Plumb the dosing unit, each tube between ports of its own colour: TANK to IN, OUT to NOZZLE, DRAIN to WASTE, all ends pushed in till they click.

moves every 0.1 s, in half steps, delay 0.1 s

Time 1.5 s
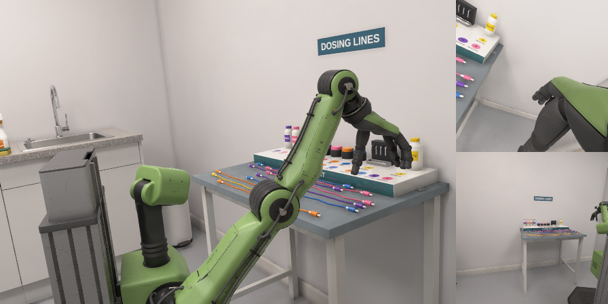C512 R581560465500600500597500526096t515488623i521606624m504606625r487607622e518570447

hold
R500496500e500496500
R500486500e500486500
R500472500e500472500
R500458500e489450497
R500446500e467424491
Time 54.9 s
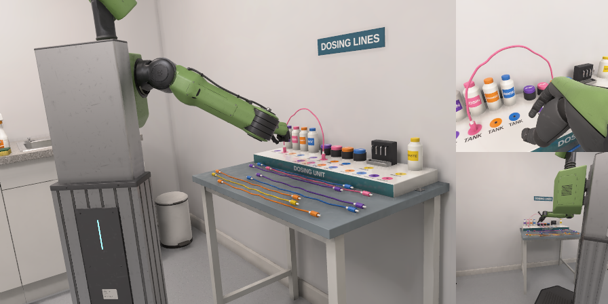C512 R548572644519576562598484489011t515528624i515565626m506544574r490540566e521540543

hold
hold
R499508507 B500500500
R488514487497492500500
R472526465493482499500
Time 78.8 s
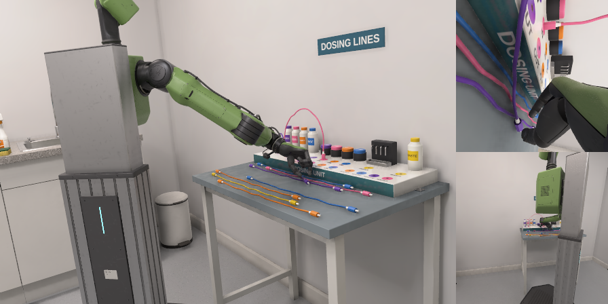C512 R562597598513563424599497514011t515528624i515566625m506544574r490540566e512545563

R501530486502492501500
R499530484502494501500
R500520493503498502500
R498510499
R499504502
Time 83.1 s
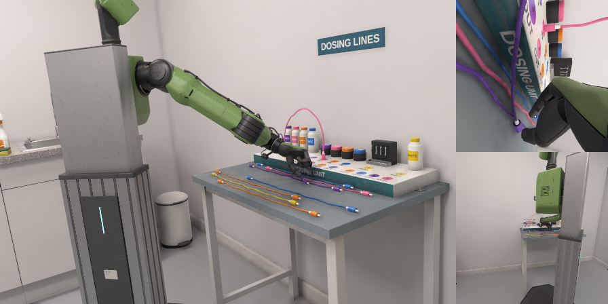C512 R562597598516563424598497518011t515528624i515566625m507544574r490540566e512544561

R499532482503492502500
R499522492
R498512499
hold
hold
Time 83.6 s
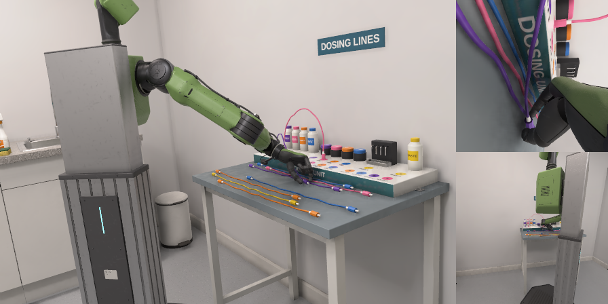C512 R562603595518565426597498522011t514529624i515566625m507544574r490540566e511544558

hold
Rt501504500i500496500
hold
Rt501504500i500496500
R500500500500500500500t501504500i501495500
Rt501504500
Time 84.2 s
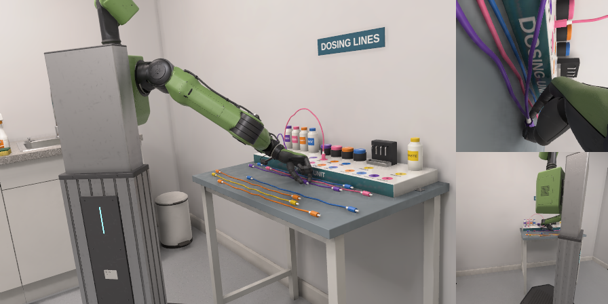C512 R562603595518565426597498522006t514532624i515563625m507544574r490540566e511544558

Rt501505500i501495500
Rt501503499i500496499
Rt501510497i501489497m500500498r500500498
Rt502516495i503482494m500500497r500500497
Rt502518494i503481493
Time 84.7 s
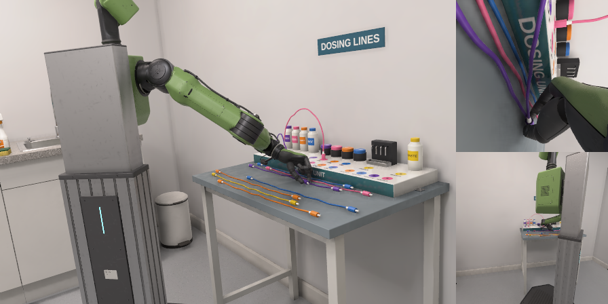C512 R562603595518565426597498522002t514535624i515560626m507544574r490540565e511544559

Rm500500497r500500497
Rm500500497r500500497
Rm500500497
Rm500500497r500500497
Rm500500497r500501497
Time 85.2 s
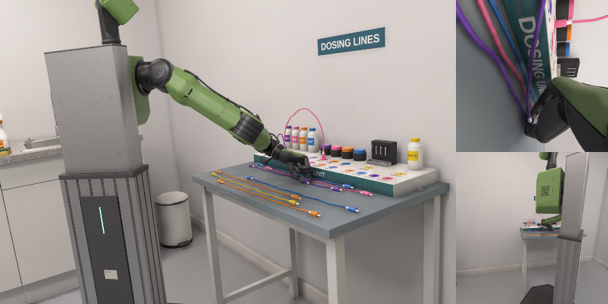C512 R562603595518565426597498522001t513536624i516559626m507544569r490540561e511544559

R500488500498500499500
R498462503496500492500m500500497r500501497
R489440514505498484500
R475430534525496474500m500500497r500501498
R470432547543496469500
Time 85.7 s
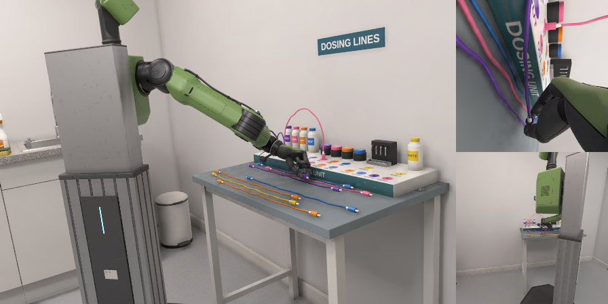C512 R561595597524565428597490523001t514536624i516559626m507544565r490541557e514538557

R478440556553498469500
R499450559555504473500m500501499r500501499
R523460560554510478500
R539468561553516482500
R547472560554520485500
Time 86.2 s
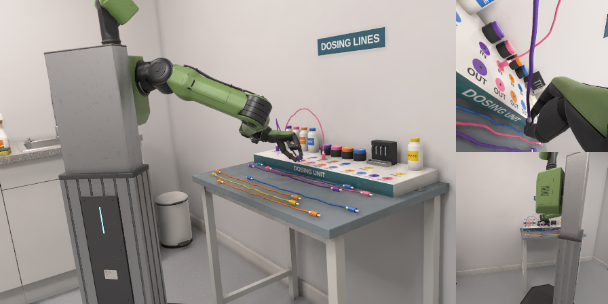C512 R561582613541583461591459508001t514536624i516559626m507545563r490543555e519531559

R544474558556522489500
R534476555556524489500
R521478553555524493500
R509482552555526496500
R505488551555526496500
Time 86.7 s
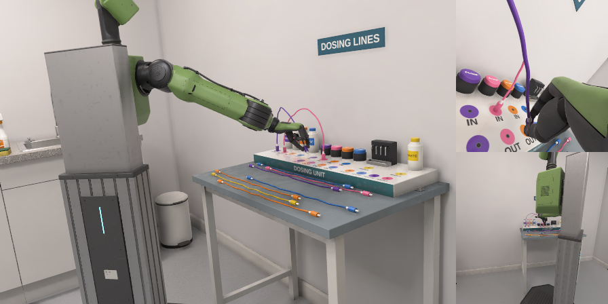C512 R570576629543590495584457468001t514536624i516559626m507545563r490543555e518537567

R506492549554526498500
R514498545553526499500
R523506542553528499500
R533514539550528500500
R539520539546526502500
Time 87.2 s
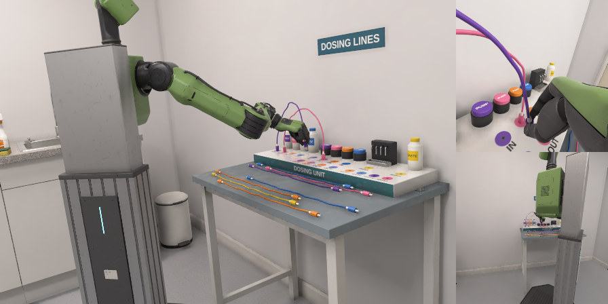C512 R573576642547584526572481433001t514536624i516559626m507545563r490543555e515544576

R536532532535518503500
R529544522521508506500
R520542510509500504500
hold
hold
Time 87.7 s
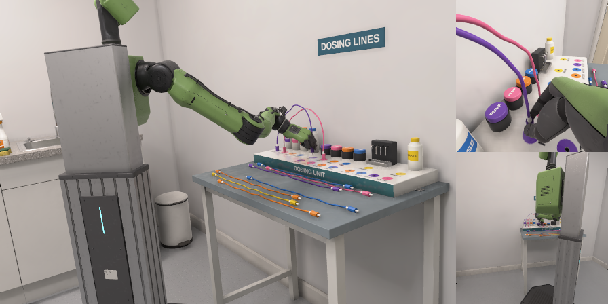C512 R581584649547579540564500423001t514536624i516559626m507545563r490543555e512548582

hold
hold
R500500500
hold
hold
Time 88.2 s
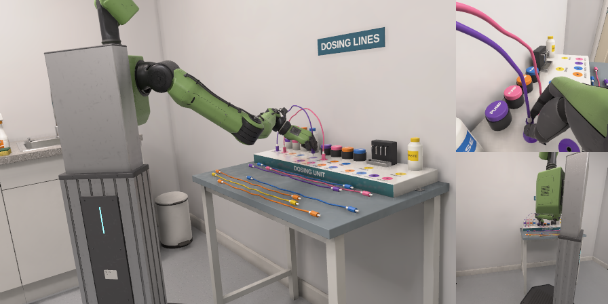C512 R581584649547579540565500424001t514536624i516559626m507545563r490543555e512548582

R499506502499498502500
R500510500496498502500
R500510500
R500508500500498500500
R500510500500496500500
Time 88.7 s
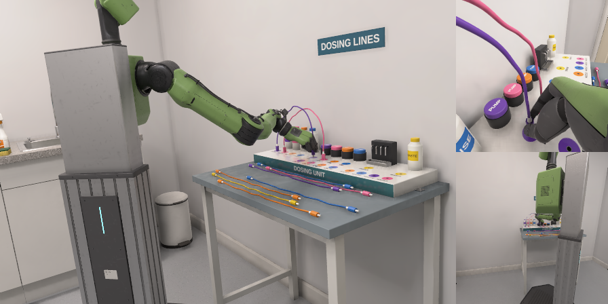C512 R581586649546580539566500425001t514536624i516559626m507545563r490543555e512549582

R500510500
hold
hold
hold
R500508500500498500500t503524490i505475489r500500501
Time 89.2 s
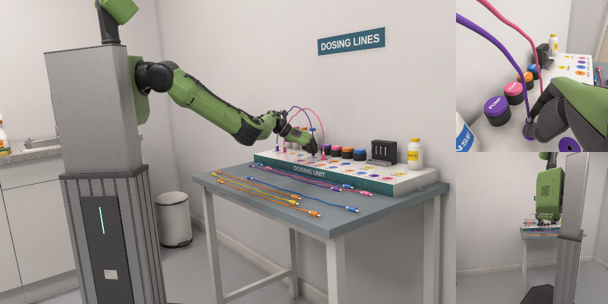C512 R581587649545580540567499426001t514536624i516559626m507545563r490543555e512549582

R498510499t504528487i506471486
R498514499500496500500
R500516500
R500514500499498502500t503527488
hold
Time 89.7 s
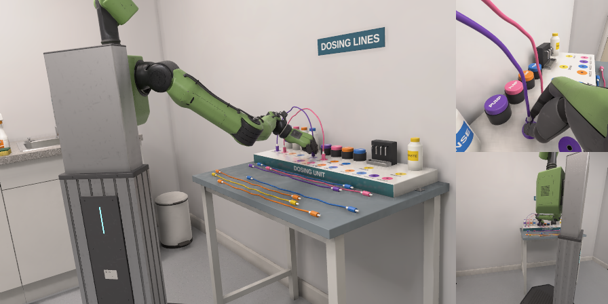C512 R581588649545579541569499427000t515537624i516559626m507545563r490543556e512549581

hold
R500506500t502522491i505476489
R500502500t501509497i502490497
R500502500t500499500i500501500
R500500500500500500500t500498500i500502500
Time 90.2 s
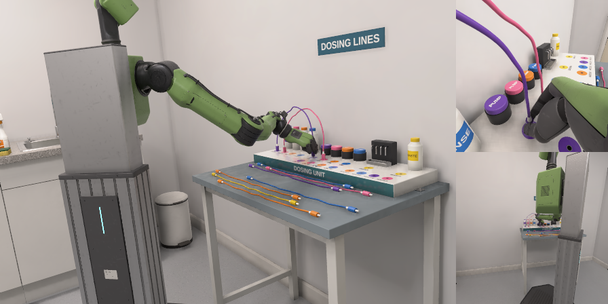C512 R581588649545580541569499427002t515536624i516560626m507545563r490543556e512549581

R497494498500504500500t500497500i499503500
R495488496500508500500t500496500i499503500
R492482497502512501500t500495500i499504499m500500503r500498504
R492482497502512501500i500502499m500498507r500499505
R494488498i500501500m499499504r500499505
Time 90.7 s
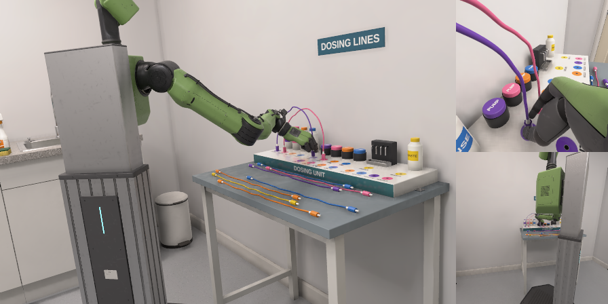C512 R580585648547580538563500423010t514530624i515565625m507544566r490541559e512549582

Rm499498505r500499506
Rm500499504
R500500500m500499504r500499504
Rt501503501i501495500m500501504
R503500502i501494500
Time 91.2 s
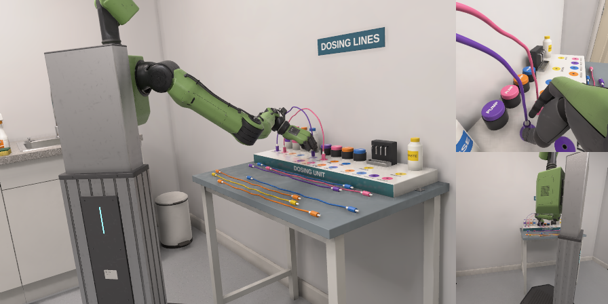C512 R580584648547580538563500422009t514529624i515564626m507542572r490540566e512548582

R508500503t501504501i501494500
R508500503500498500500t500505500i500494500
Rt500506500i500494500
Rt500506500i500494500
Rt500506499i500498499
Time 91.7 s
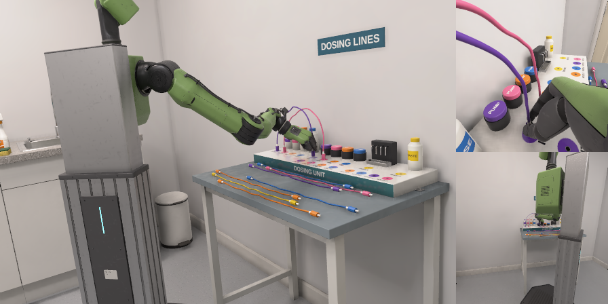C512 R581584649547580538563500423000t515536625i516556626m506543574r490540566e512548582

Rt500507497i501491497
Rt502519492i504479491m500500498r500500498
Rt503525489i505472488m500500497r500500497
R502502501500498500500t502518494i504481493m500500497
R502508501t501517494i503483493m500500497r500500497
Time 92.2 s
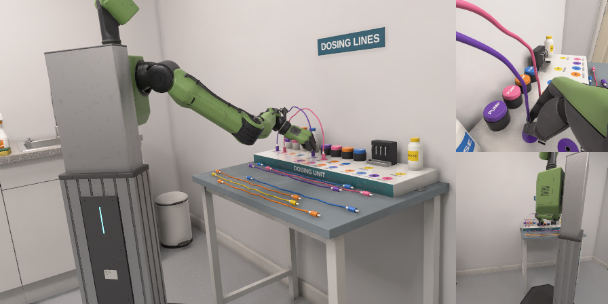C512 R581584649547580538564500423000t515537624i516553626m506543571r490540563e512548582

R501514498499496502500i503483493m500500497r500500497
R500518497499496502500t502521492i504480491m500500497
R501524496499496502500t502524490i504477489m500500497r500500497
R504528495499496502500t503527488i505474487m500500497
R504530495t503530486i505472485m500500497r500501497
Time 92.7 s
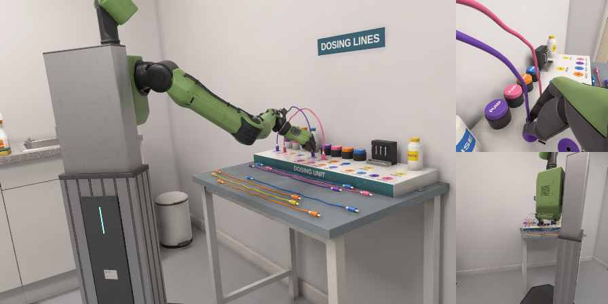C512 R581585649546579540566499425000t516538624i518552625m506544567r490540559e512548581

R504530495498498503500t503532484i505469482m500500497
Rt504534483i506468481r500501498
Rm500501498r500501498
Rr500501499
hold
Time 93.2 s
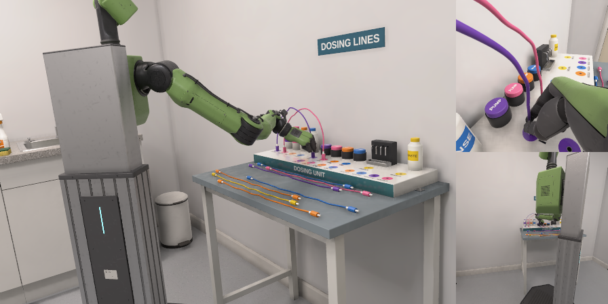C512 R581586649546579541567499426000t515539624i517552625m506544563r490542556e512549581

hold
R500510497498504503500t503529486i505471484r500501500
R498498499498508503500t502514494i502487493m500499504r500499504
R498496499t501496499i499506499m500500506r500500507
R495496496t501489501i498512500m500498508r500500507
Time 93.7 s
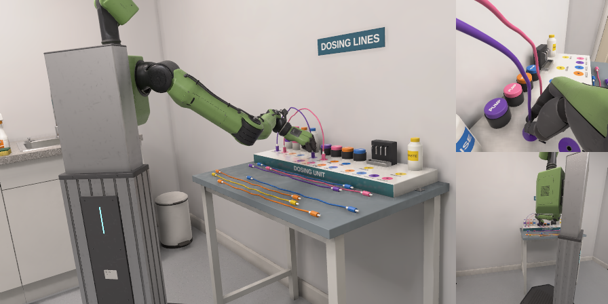C512 R581586649546580539565500424000t514538623i517554625m506544566r490541560e512549582

R490492490500502497500t501488501i498513500r500499506
R482492484498502496500i498511500m500499504
R477492480498502496500t500497500i499503500
R472490477496502495500m500501502
R457480471496502492500
